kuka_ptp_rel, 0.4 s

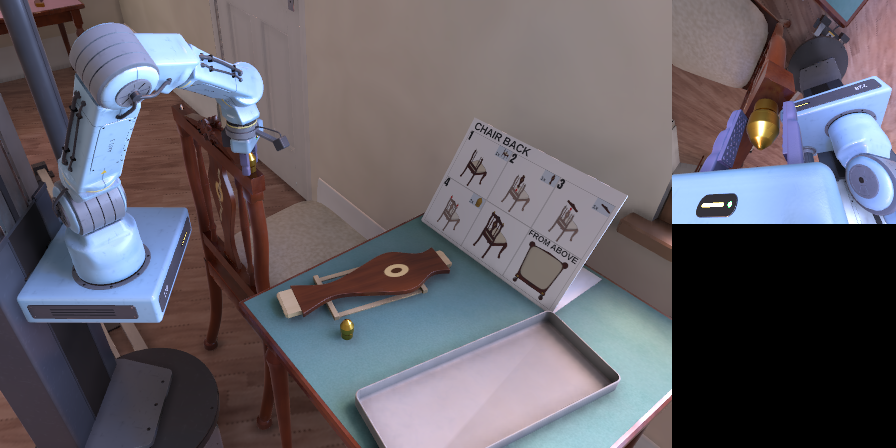R joints 47 34 91 131 -59 68 -119, 362 125 980, -1 -1 -100, -17 -99 1, 44. Torso joints 472. Base. Camera 568 -906 1645, -1 78 -62, 100 1 0

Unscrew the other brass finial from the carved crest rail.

PTP_REL {A1 -1.69, A2 -10.48, A3 -6.42, A4 1.10, A5 13.36, A6 -8.58, A7 41.03}
